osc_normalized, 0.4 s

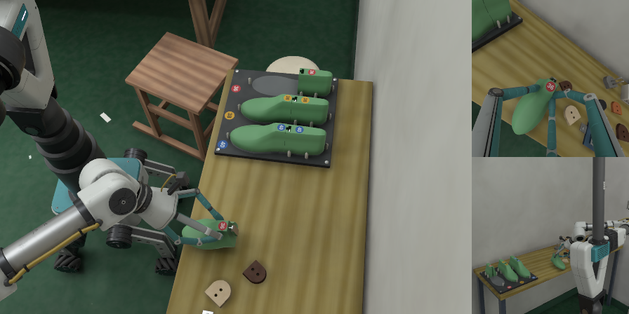R 512 -344 87, 63 -2 -78, -3 -100 0, 20, tips 0 -31 199, 3 7 195, -6 8 196. Base. Camera 650 -704 1025, -10 51 -86, 100 5 -8

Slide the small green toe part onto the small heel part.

[0.163, 0.520, 0.272, -0.006, 0.066, -0.002, 0.94, 0.006, 0.000, -0.004, 0.014, -0.015, 0.005, -0.014, 0.009, 0.011, 0.000, 0.000, 0.000]
